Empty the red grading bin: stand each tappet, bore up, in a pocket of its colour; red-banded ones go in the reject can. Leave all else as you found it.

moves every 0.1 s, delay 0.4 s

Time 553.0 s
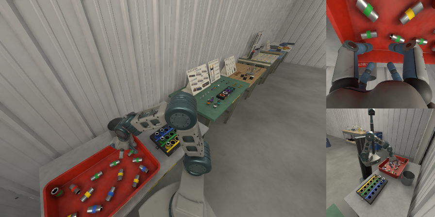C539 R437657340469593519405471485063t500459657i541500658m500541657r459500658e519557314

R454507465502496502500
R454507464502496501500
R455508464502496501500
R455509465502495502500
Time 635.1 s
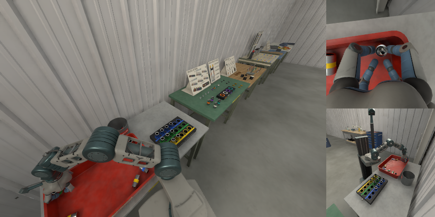C539 R367678292469595495514510599034t500470658i532500658m500523656r479500656e452584301

R500478499
R500472500
R501470500
R500471500
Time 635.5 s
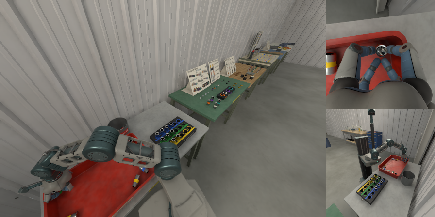C539 R367676293469595495514510599025t500471658i532500658m500515652r487500651e452584301

R500476499
R500483499
R500489500
hold
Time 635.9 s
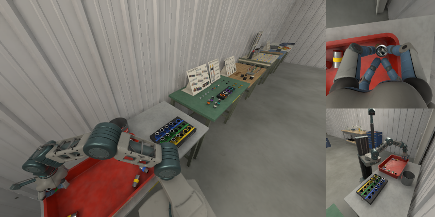C539 R367665293469595495514510599025t500471658i532500658m500515652r488500652e455580301

hold
hold
R507498504
R514497509
